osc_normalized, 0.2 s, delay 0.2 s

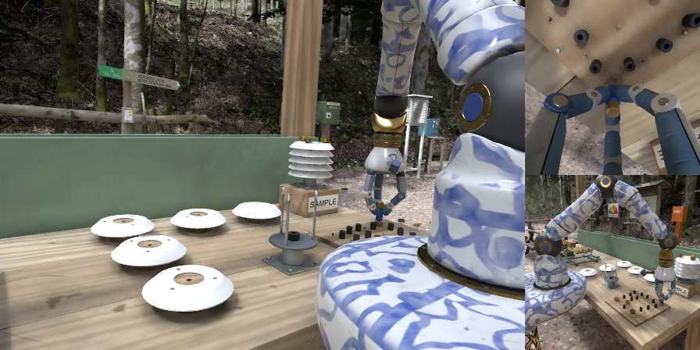R 444 -308 54, 1 0 -100, 94 35 1, 11, tips 0 -12 146, 11 6 146, -13 8 146. Camera -109 438 266, 80 -57 -16, -58 -82 4

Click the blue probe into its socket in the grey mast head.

[-0.011, 0.067, 0.134, 0.000, 0.000, 0.000, 1.00, 0.000, -0.006, 0.004, 0.000, 0.000, 0.000, 0.000, -0.006, -0.005]
